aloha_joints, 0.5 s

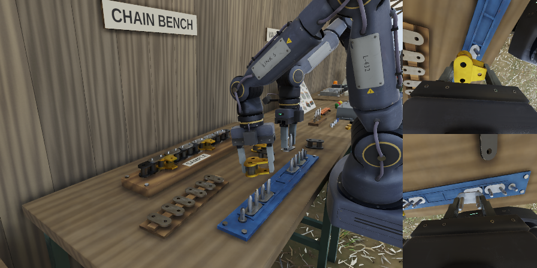R joints -32 35 16 107 -22 56 68, 320 50 109, -7 4 -100, -9 -100 -4, 48. L joints 11 11 5 119 -25 61 -65, 323 281 98, -18 0 -98, -95 -27 18, 64. Torso joints 506. Base. Camera 33 902 397, 59 -76 -28, -79 -61 -2
[0.193, 0.192, 0.081, 2.077, -0.431, 1.067, -1.128, 0.58, -0.558, 0.617, 0.284, 1.874, -0.388, 0.985, 1.184, 0.44, 0.506, 0.000, 0.000, 0.000]

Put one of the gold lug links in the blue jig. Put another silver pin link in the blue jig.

[0.300, 0.140, 0.043, 2.138, -0.458, 1.044, -1.517, 0.49, -0.684, 0.835, 0.284, 1.776, -0.417, 0.893, 1.242, 0.35, 0.507, 0.000, 0.000, 0.000]
